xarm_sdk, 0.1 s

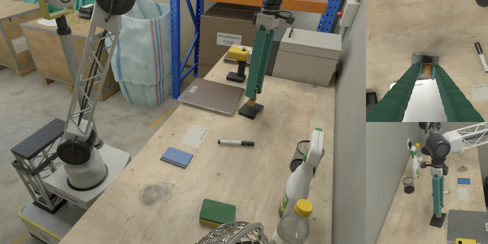R 753 386 113, 0 -2 -100, -22 -98 2, 26. Camera 889 -583 665, -34 71 -61, 90 43 0
arm.set_servo_cartesian([753.4, 386.2, 113.4, 179.0, 0.0, -12.6])
arm.set_gripper_position(117)

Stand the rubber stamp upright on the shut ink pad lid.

arm.set_servo_cartesian([754.5, 393.3, 104.1, 180.1, 0.1, -12.7])
arm.set_gripper_position(0)
